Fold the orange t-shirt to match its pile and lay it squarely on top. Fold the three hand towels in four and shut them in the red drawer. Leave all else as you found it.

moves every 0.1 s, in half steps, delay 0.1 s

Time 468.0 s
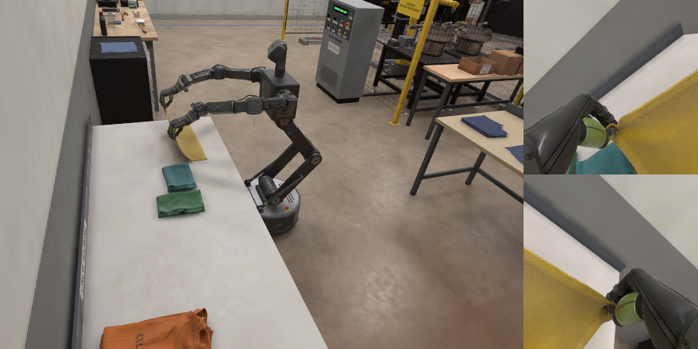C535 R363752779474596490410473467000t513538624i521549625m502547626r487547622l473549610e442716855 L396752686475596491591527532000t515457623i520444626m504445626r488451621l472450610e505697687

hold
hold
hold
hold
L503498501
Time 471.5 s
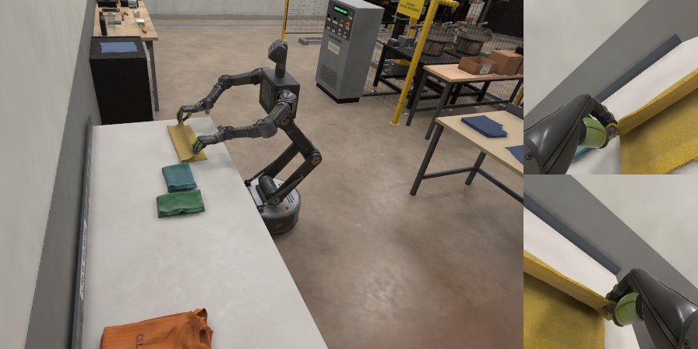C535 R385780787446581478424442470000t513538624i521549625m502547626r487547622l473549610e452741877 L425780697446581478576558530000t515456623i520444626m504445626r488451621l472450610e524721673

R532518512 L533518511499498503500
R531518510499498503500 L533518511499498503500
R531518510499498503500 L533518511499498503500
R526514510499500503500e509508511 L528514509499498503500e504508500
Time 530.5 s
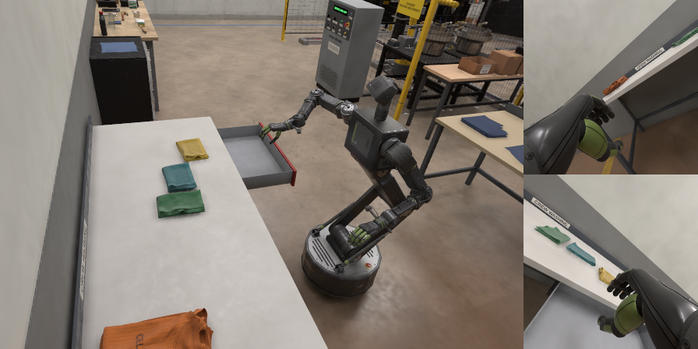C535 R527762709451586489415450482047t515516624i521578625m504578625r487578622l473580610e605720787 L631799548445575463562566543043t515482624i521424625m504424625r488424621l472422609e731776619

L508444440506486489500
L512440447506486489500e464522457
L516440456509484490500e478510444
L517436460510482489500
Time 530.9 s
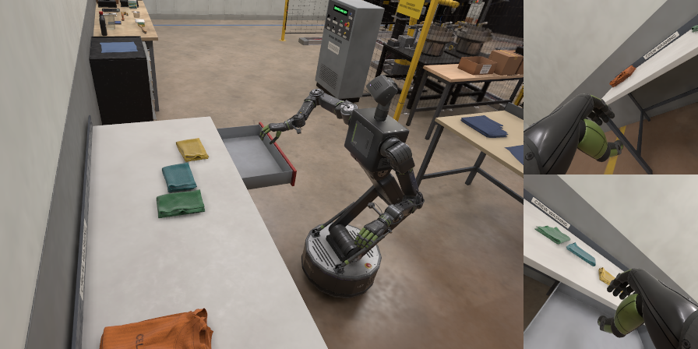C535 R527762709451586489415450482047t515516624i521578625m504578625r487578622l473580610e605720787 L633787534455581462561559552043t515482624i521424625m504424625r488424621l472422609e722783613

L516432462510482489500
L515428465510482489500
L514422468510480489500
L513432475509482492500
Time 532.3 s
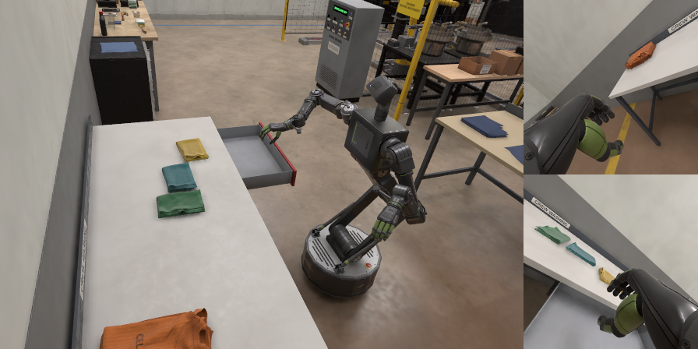C535 R527762709451586489415450482047t515516624i521578625m504578625r487578622l473580610e605720787 L640760521475591466553542574043t515482624i521424625m504424625r488424621l472421609e712780582

hold
B503501498
B511502493
B520505487
B530507480
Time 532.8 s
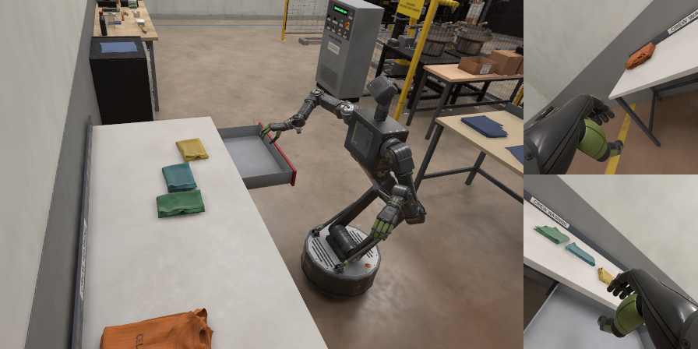C535 R527761710450586490415449483047t515516624i521578625m504578625r487578622l473580610e604720787 L638759521475590466553543573043t515482624i521424625m504424625r488424621l472421609e709780581

B539509475
B547510470
B553512465
B558513461
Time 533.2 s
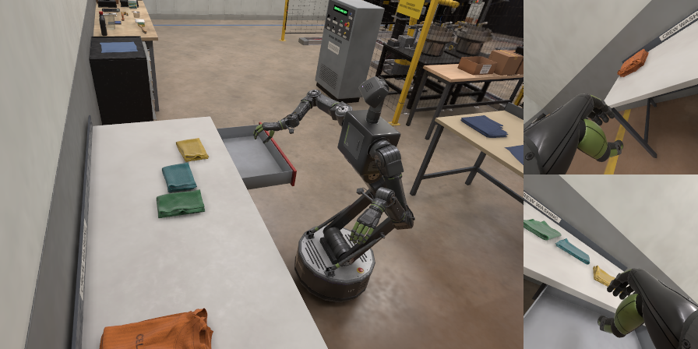C535 R516762711450586493414450489047t515516624i521578625m504578625r487578622l473580610e599721783 L613760514473591468558542569043t515482624i521424625m504424625r488424621l472421609e689780569

B562513459
B565513458
B567514457
B566514457
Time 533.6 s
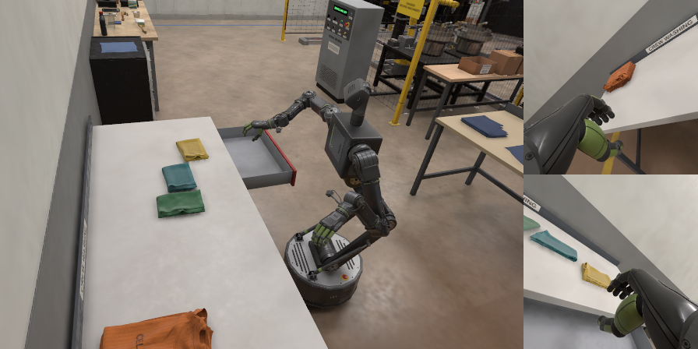C535 R499762716450586500414450499047t515516624i521578625m504578625r487578622l473580610e590720777 L572760509469591471566542562043t515482624i521424625m504424625r488424621l472421609e653780555

B564513458
B560512460
B555512464
B549511468
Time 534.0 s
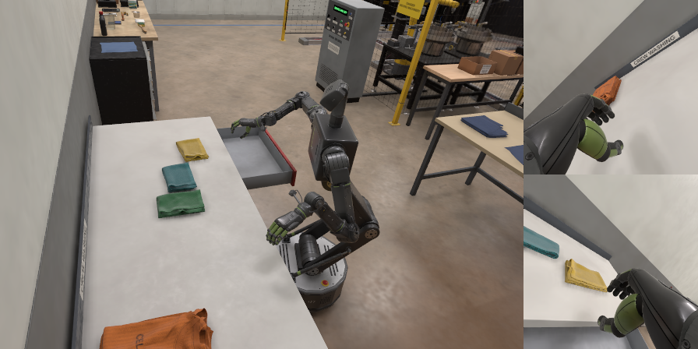C535 R483762722450587505414450509047t515516624i521578625m504578625r487578622l473580610e580720773 L532760508466591475573542554043t515482624i521424625m504424625r488424621l472421609e614780544

B542510472
B534508477
B525506484
B515503491
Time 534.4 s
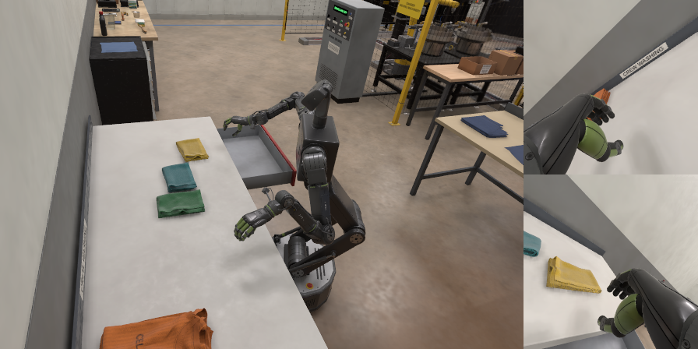C535 R470762729451587510415450518047t515516624i521578625m504578625r487578622l473580610e573720770 L497760511464591479578542546043t515482624i521424625m504424625r488424621l472421609e588780539

hold
B501500499
hold
B502501498
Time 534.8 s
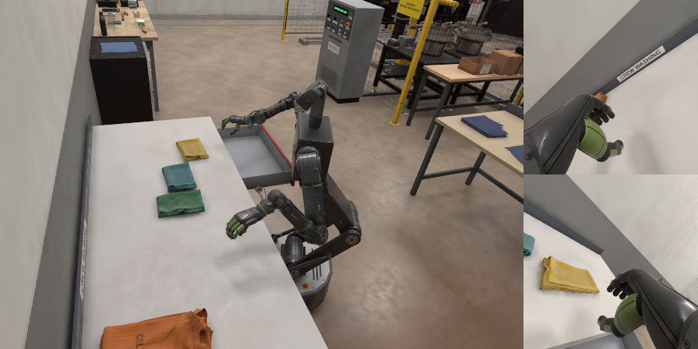C535 R468762731451586511416450519047t515516624i521578625m504578625r487578622l473580610e571720770 L492760513463591479579542545043t515482624i521424625m504424625r488424621l472421609e582780539

B504501498
B505501497
B505501497
B506502496
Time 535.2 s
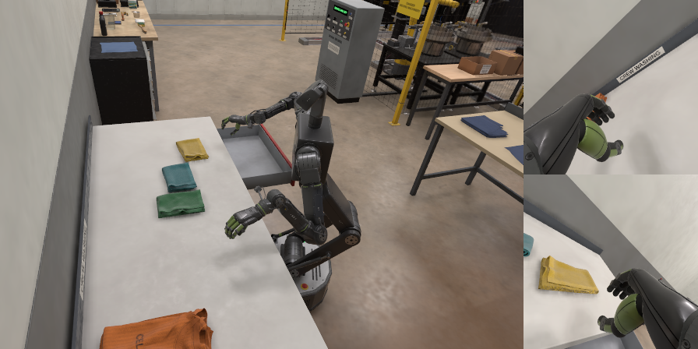C535 R467762731451586511416450519047t515516624i521578625m504578625r487578622l473580610e570720769 L490760513463591479579542545043t515482624i521424625m504424625r488424621l472421609e580780538

B506502496
L499500498 B507502495
B508502495
B509502494
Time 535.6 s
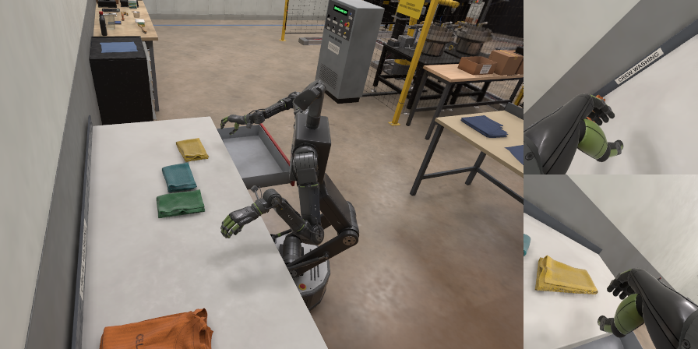C535 R466762732451586512416450521047t515516624i521578625m504578625r487578622l473580610e569720769 L486760514463591480580542543043t515482624i521424625m504424625r488424621l472421609e576780538

B509502494
B509502494
B510502494
B510502493
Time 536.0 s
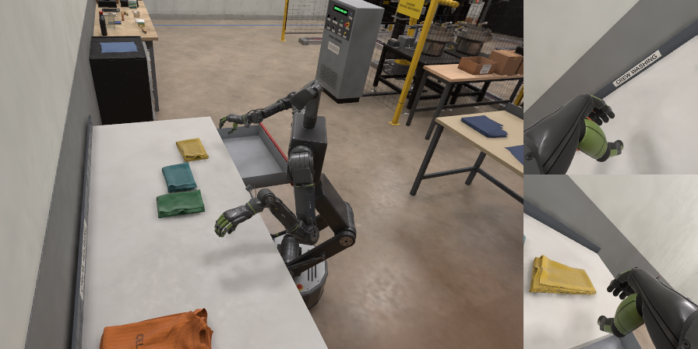C535 R463762734451586513416450522047t515516624i521578625m504578625r487578622l473580610e568720769 L479760515463591480580542542043t515482624i521424625m504424625r488424621l472421609e570780537

B510503493
B510503493
B511502493
B511502493
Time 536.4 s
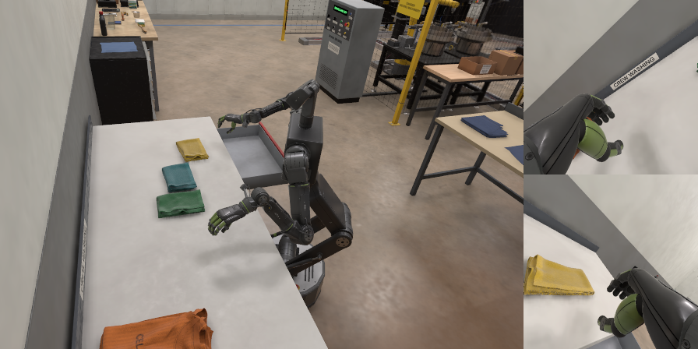C535 R461762735452586514417450524047t515516624i521578625m504578625r487578622l473580610e566720768 L473760516462591481581542541043t515482624i521424625m504424625r488424621l472421609e564780537

B510503493
B510503493
B510502494
B510502494
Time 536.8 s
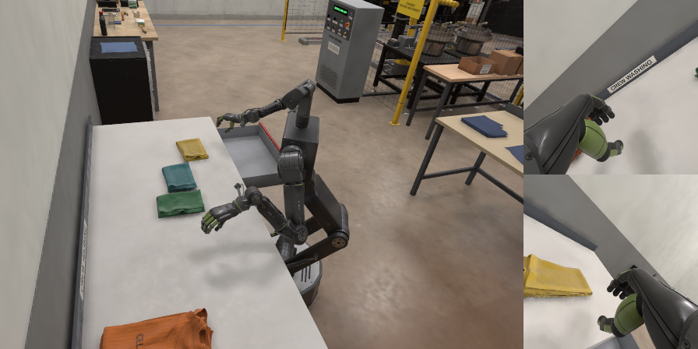C535 R458762738452586515417450526047t515516624i521578625m504578625r487578622l473580610e564720768 L465760518462591482582542539043t515482624i521424625m504424625r488424621l472421609e557780537

B509502494
B509502494
B508502495
B508502495
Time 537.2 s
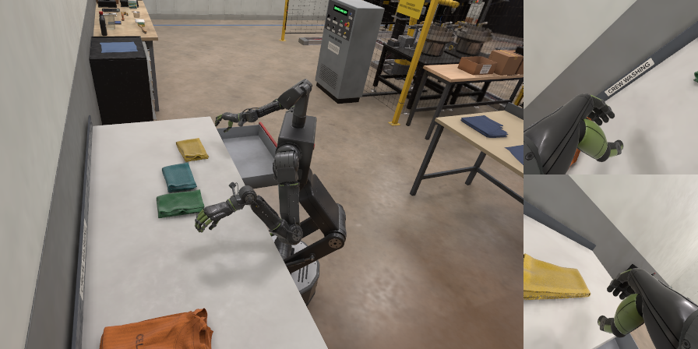C535 R456762739452586516418450527047t515516624i521578625m504578625r487578622l473580610e563720768 L459760520462591483583542537043t515482624i521424625m504424625r488424621l472421609e551780537

B507502495
B506502496
B505502496
B505501497
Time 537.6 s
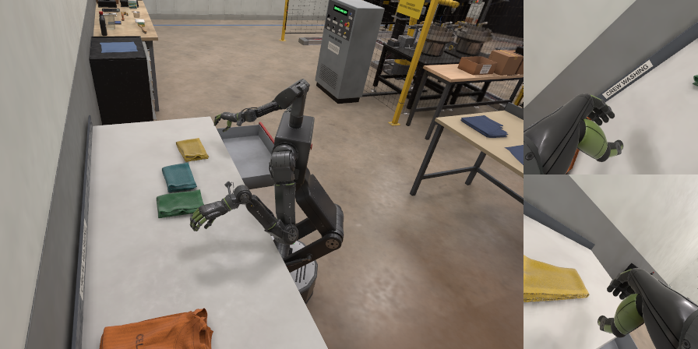C535 R454762740452586516418450528047t515516624i521578625m504578625r487578622l473580610e561720767 L454760521461591483583542536043t515482624i521424625m504424625r488424621l472421609e547780536

B504501498
B503501498
hold
hold
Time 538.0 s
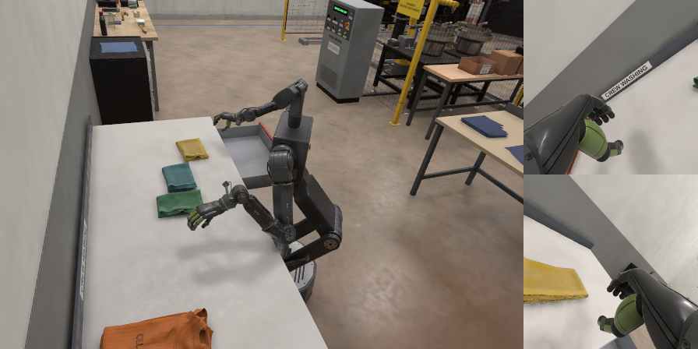C535 R453762741453586517418450529047t515516624i521578625m504578625r487578622l473580610e561720767 L451760521461591484584542535043t515482624i521424625m504424625r488424621l472421609e544780536

hold
hold
hold
hold
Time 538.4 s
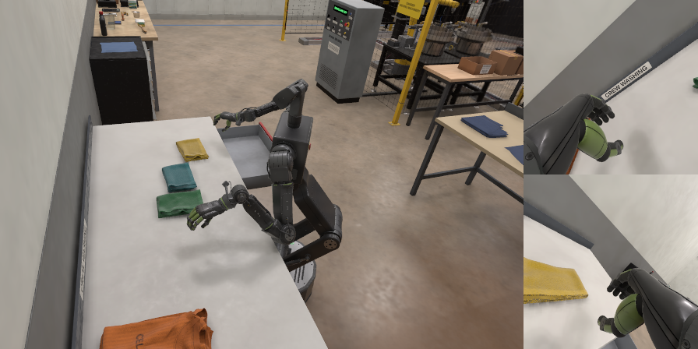C535 R454762741453586517419450529047t515516624i521578625m504578625r487578622l473580610e561720767 L451760521461591484584542535043t515482624i521424625m504424625r488424621l472421609e544780536

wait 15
R487498501498504496500i500501500m500501500r500501500l500501500
R475498502495510493500t500498500i500502500m500502500r500502500l500502500
R460498504491516489500
R450500507488520483500t500498500i500502500m500502500r500502500l500502500
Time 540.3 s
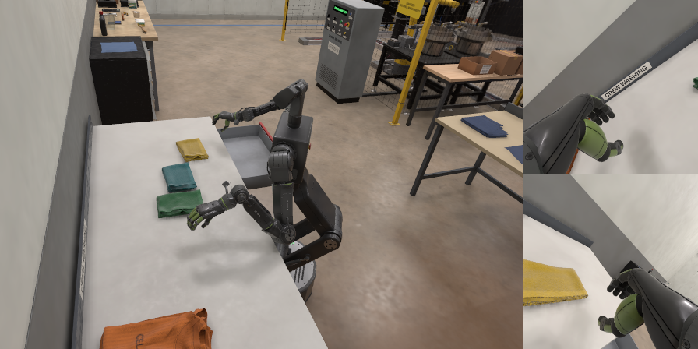C535 R451762741455588517418452533048t515515624i521579625m504579625r487579622l473581610e557722767 L452760521461591484584542535043t515482624i521424625m504424625r488424621l472421609e544780536

R447500504490522482500
R447498504490522482500t500498500i500502500r500502500l500502500
R449498503488522483500m500501500
R451498502488522483500t500498500i500502500m500502500r500502500l500502500
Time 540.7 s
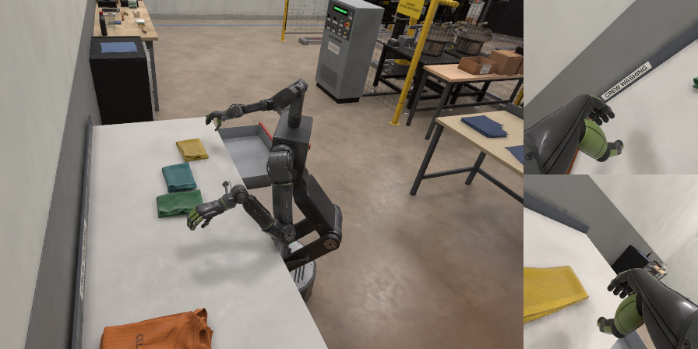C535 R441762742469594516420466548052t515513624i521581625m504581625r487581622l473583610e541726765 L451760521461591484584542535043t515482624i521424625m504424625r488424621l472421609e544780536

R454500500488522483500
R455500502488522483500t500498500i500502500m500502500r500502500l500501500
R457502501490522482500e429496468
R458502499491522484500t500498500r500502500l500501500e433490466
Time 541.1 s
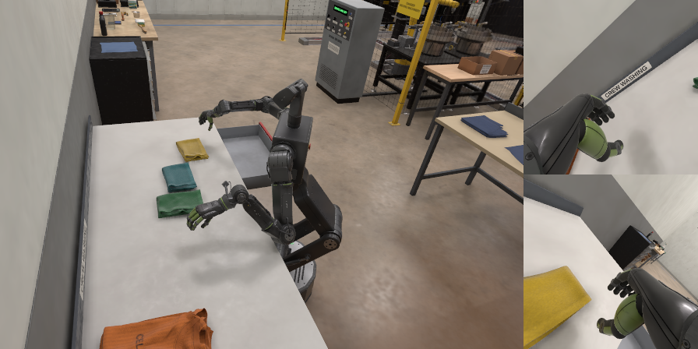C535 R432763743482598511424479562056t515512624i521582625m504582625r487583622l472585610e525728759 L451760521461591484584542535043t515482624i521424625m504424625r488424621l472421609e544780536

R458504499487522486500m500501500
R461506500484520488500i499501500m500501500l500501500
R465510500482520488500m500501500
R465516500483520490500t500499500i500502500m500502500r500501500l500501500
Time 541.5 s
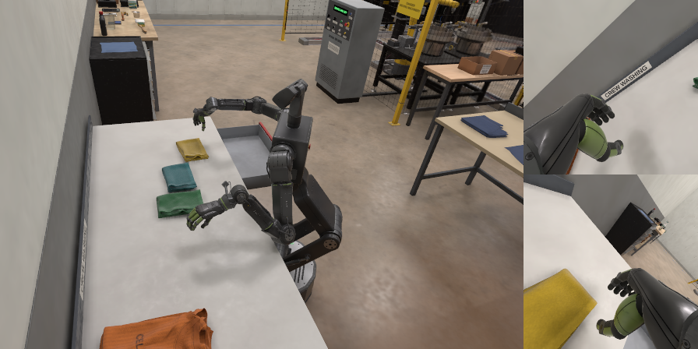C535 R422764742497600502435497576059t515510624i521584625m504584625r487585622l472586610e511726751 L451760521461591484584542535043t515482624i521424625m504424625r488424621l472421609e544780536

R466522497483520490500
R466524497482520488500t500498500r500502500l500502500
R468526497482520488500i500501500
R471526498483520490500m500501500
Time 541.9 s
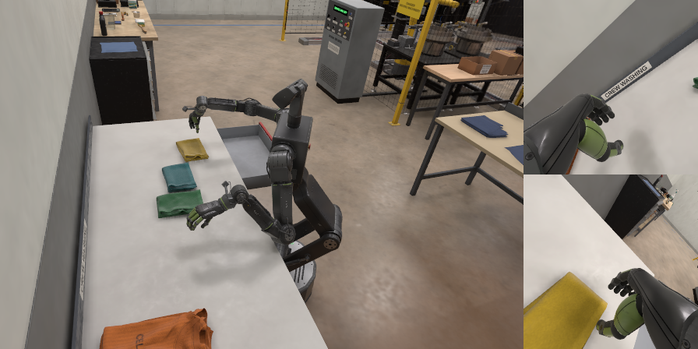C535 R415768741505599490446511584061t515509624i521585625m504585625r487585622l472588610e500726741 L451760521461591484584542535043t515482624i521424625m504424625r488424621l472421609e544780536

R478522499488518492500
R486516498491512495500
R495508498495506498500
hold
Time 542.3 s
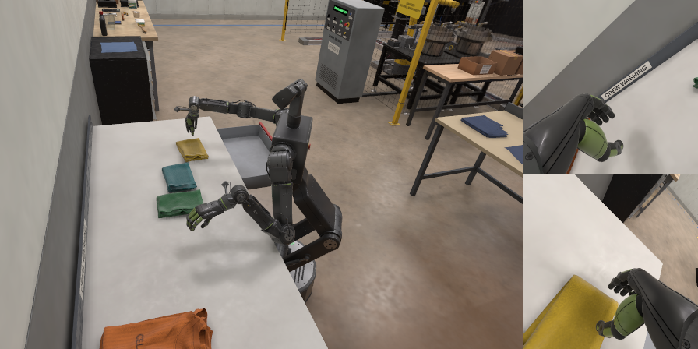C535 R409774740511597477460525588063t515508624i521586625m504586625r487587622l472589609e492725730 L451760521461591484584542535043t515482624i521424625m504424625r488424621l472421609e544780536

hold
hold
hold
Le510490487
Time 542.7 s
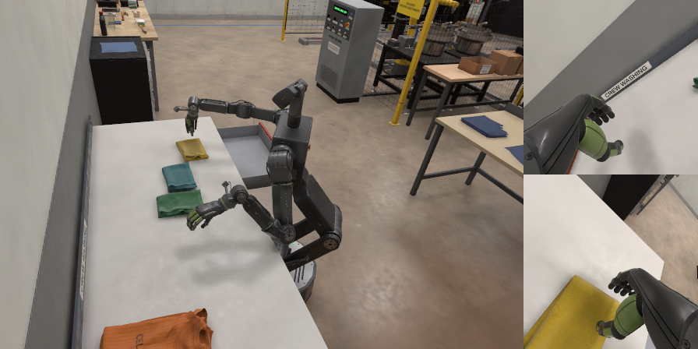C535 R409774740511597476461526588063t515508624i521586625m504586625r487587622l472589609e491725729 L451760521461591484584542535043t515482624i521424625m504424625r488424621l472421609e544780536

Le528470464
R503498501 Le540452447
Le540444447
L503498501e537442449
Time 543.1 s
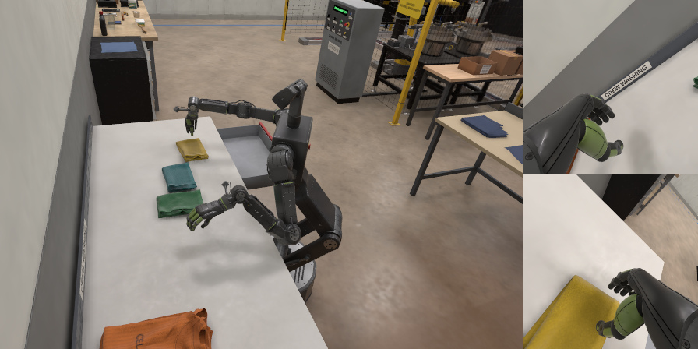C535 R409775740511597476461526588063t515508624i521586625m504586625r487587622l472589609e491725729 L451760521461591484584542535043t515482624i521424625m504424625r488424621l472421609e549774530

Le533438451
L503498501e528436455
Le524434459
Le521434463
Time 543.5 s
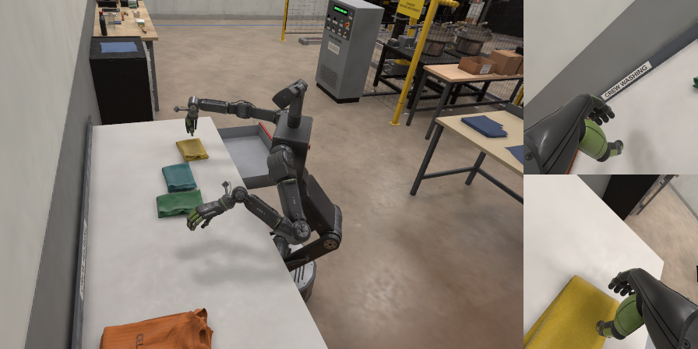C535 R409775740511597476461526588063t515508624i521586625m504586625r487587622l472589609e491725729 L451760521461591484584542535043t515482624i521424625m504424625r488424621l472421609e557761520

Le516434467
L504498500e516434471
Le510444478
L503498501500500500500
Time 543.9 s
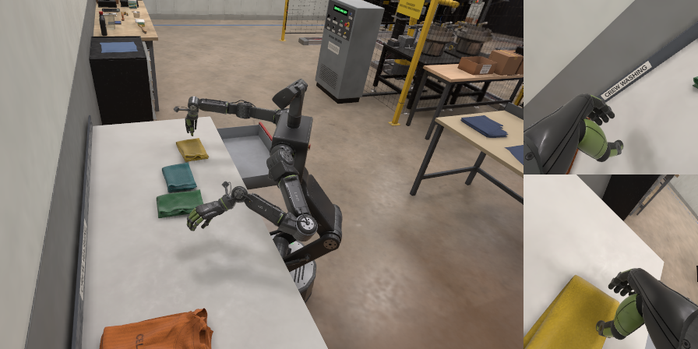C535 R409775740511597476461526588063t515508624i521586625m504586625r487587622l472589609e491725729 L451760521461591484584542535043t515482624i521424625m504424625r488424621l472421609e561747512

hold
hold
hold
R507498501 B502501499
R513498499 L503496501 B505502498
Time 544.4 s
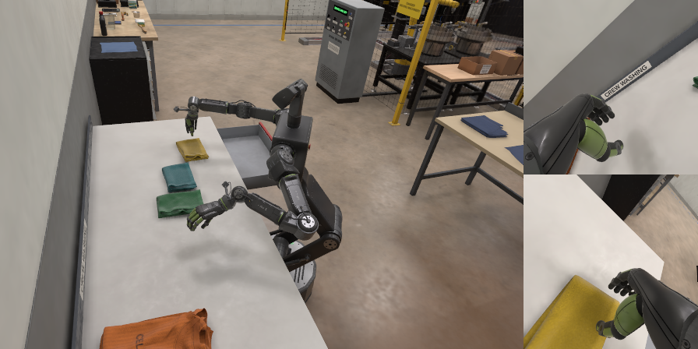C535 R409775740511597476461526588063t515508624i521586625m504586625r487587622l472589609e491725729 L451760521461591484584542535043t515482624i521424625m504424625r488424621l472421609e561743511

R514498498 B508502498
R516500497500498500500 B511503498
R520500496 B513504497
R523500497 B514504496
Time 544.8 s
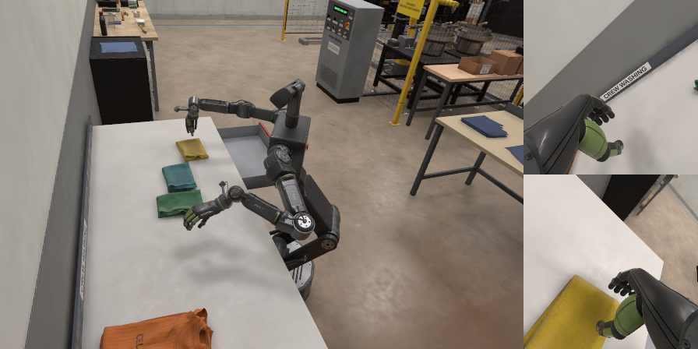C535 R409774739510597476461526588063t515508624i521586625m504586625r487587622l472589609e491727733 L447760522461591484584542535043t515482624i521424625m504424625r488424621l472421609e557743511

R524498494500498500500 B514504496
R524498496 B513504496
R524498496 B513504496
R520496496 B511503496
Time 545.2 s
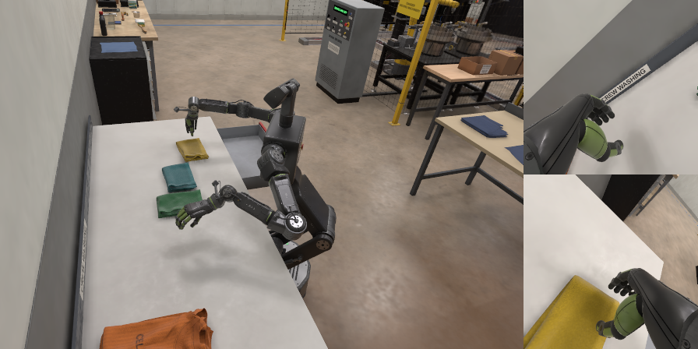C535 R409775740510597477461525588063t515508624i521586625m504586625r487587622l472589609e491729738 L439760523461591484584542534043t515482624i521424625m504424625r488424621l472421609e549743510

R518498496499498498500 B510503497
R514498498 B507502498
R509498500 B504501499
hold
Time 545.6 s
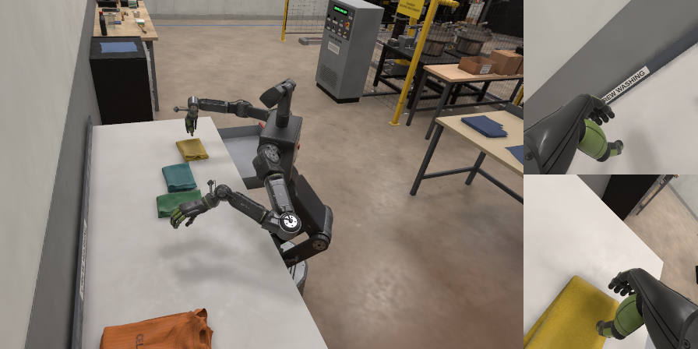C535 R409775740511597477461526588063t515508624i521586625m504586625r487587622l472589609e490730741 L434760523461591485585542533043t515482624i521424625m504424625r488424621l472421609e544743510

hold
hold
hold
hold
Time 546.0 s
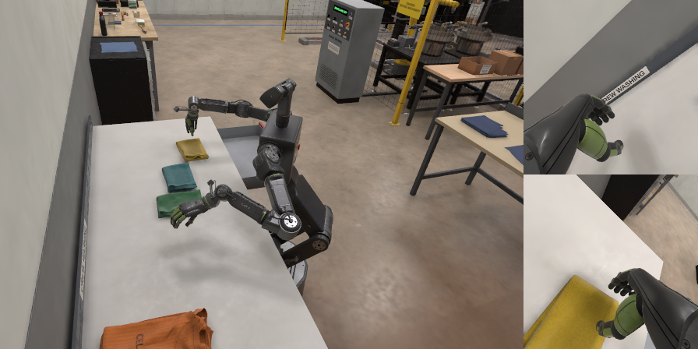C535 R409774740511597476461526588063t515508624i521586625m504586625r487587622l472589609e490730741 L434760523461591485585542533043t515482624i521424625m504424625r488424621l472421609e544743510

hold
hold
R496502500
R491508500500498500500
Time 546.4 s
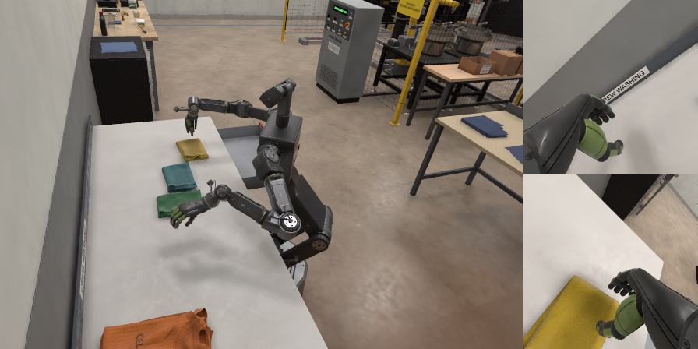C535 R409775740511597476461526588063t515508624i521586625m504586625r487587622l472589609e490730741 L434760523461591485585542533043t515482624i521424625m504424625r488424621l472421609e544743510

R484516498
R479522498500496500500
R481526497
R488526499501496502500
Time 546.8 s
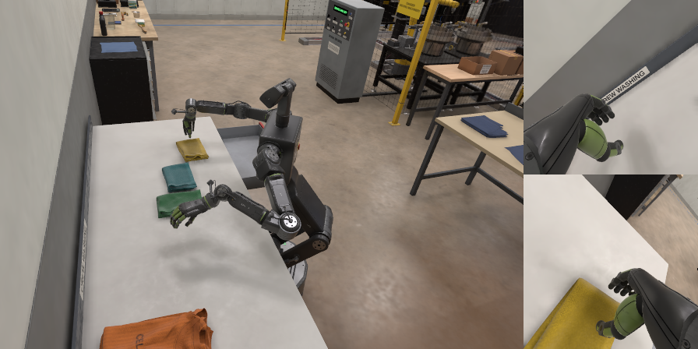C535 R405779739512596476459526587063t515508624i521586625m504586625r487587622l472589609e487730738 L434760523461591485585542533043t515482624i521424625m504424625r488424621l472421609e544743510

R494526501
R499528503
R503530501
R503530501
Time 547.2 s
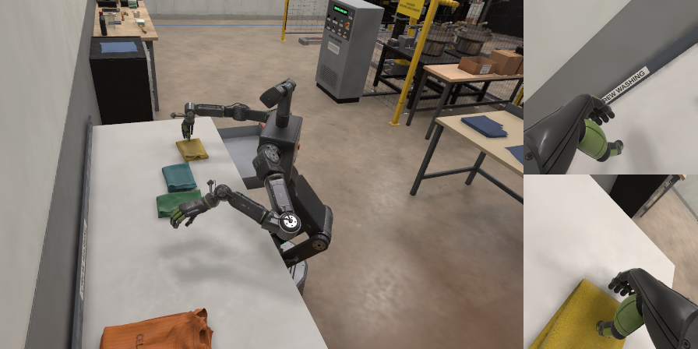C535 R403785739512597477458526587063t515508624i521586625m504586625r487587622l472589609e486733736 L434760523461591485585542533043t515482624i521424625m504424625r488424621l472421609e544743510

R503522501
R503518501
hold
hold
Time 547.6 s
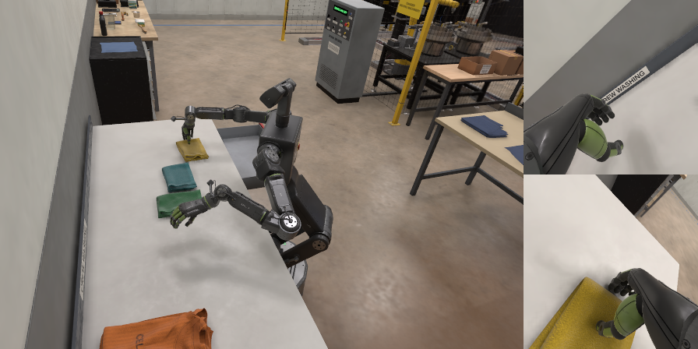C535 R403789739511597477458525587062t515508624i521585625m504586625r487587622l472589609e486735735 L434760523461591485585542533043t515482624i521424625m504424625r488424621l472421609e544743510

hold
R502506499497500499500t500502500i500499500r500496500l500496500
R503506497495500498500t501507500i500497500m500499500r500493500l500493500
R505506496494500496500t501514500i500493500m500497500
R505506496494500496500t501515499i500491500m500496500r500496500l500497499
